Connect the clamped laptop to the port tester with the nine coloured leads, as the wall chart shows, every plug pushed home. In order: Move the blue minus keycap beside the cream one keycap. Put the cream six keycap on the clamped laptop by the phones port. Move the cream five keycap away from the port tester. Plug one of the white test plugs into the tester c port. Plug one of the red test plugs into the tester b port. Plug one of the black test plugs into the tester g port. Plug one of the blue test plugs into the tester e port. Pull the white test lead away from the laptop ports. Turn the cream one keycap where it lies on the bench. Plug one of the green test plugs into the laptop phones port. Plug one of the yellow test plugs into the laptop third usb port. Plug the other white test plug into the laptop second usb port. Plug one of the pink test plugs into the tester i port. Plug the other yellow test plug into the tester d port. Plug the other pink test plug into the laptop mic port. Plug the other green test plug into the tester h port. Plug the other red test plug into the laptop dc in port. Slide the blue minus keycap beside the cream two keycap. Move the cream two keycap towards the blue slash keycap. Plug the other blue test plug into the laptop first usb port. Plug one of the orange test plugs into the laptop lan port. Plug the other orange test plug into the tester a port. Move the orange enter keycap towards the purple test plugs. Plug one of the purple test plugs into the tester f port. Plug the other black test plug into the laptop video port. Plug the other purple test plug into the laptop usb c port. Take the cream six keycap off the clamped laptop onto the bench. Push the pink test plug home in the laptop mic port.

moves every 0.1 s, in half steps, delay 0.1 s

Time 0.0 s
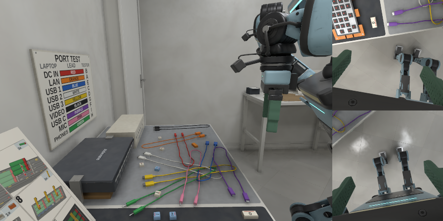C514 R599509446500600500540500592110e635483507 L563535363500600500540500592110e601487296

hold
B503498503
B510493510
B521487520
B531481530
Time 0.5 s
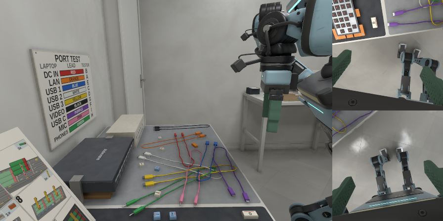C514 R596508447499600501537500593110e629483510 L562535363500600500537500593110e601487298

B540476538
B547473544
B551471548
B553469550
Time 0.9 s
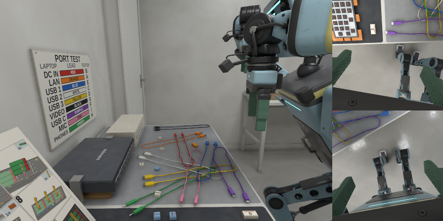C514 R576509454500600500525500597110e601483520 L553535367500600500525500597110e601487307

B553469550
B551470549
B546473545
B540477538
